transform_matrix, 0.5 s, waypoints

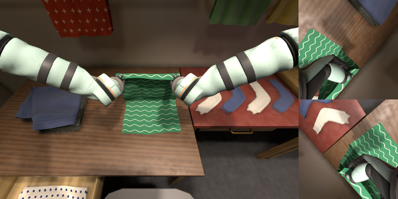R 575 -107 981, 99 11 0, 0 0 -100, 0, tips 12 42 101, 18 45 105, 2 41 103. L 575 117 982, 99 -11 0, 0 0 100, 0, tips 12 -40 102, 18 -46 105, 4 -43 104. Base. Head 0 41. Camera 161 0 1330, 63 0 -78, 0 -100 0
right matrix: 0.107 -0.001 0.994 0.575 -0.994 0.001 0.107 -0.107 -0.001 -1.000 -0.001 0.981; gripper: 0.000; thumb: 0.012 0.042 0.101; index: 0.018 0.045 0.105; middle: 0.002 0.041 0.103
left matrix: 0.106 -0.003 0.994 0.575 0.994 -0.005 -0.106 0.117 0.005 1.000 0.003 0.982; gripper: 0.000; thumb: 0.012 -0.040 0.102; index: 0.018 -0.046 0.105; middle: 0.004 -0.043 0.104
base: 0.000 0.000 0.000
head: -0.001 0.722

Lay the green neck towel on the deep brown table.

right matrix: 0.089 -0.185 0.979 0.703 -0.996 -0.014 0.088 -0.122 -0.003 -0.983 -0.185 0.890; thumb: 0.017 0.067 0.084; index: 0.016 0.024 0.093; middle: 0.004 0.035 0.099
left matrix: 0.098 0.177 0.979 0.703 0.995 -0.021 -0.095 0.102 0.004 0.984 -0.179 0.889; thumb: 0.018 -0.068 0.084; index: 0.016 -0.023 0.093; middle: 0.004 -0.034 0.098
head: -0.001 0.720
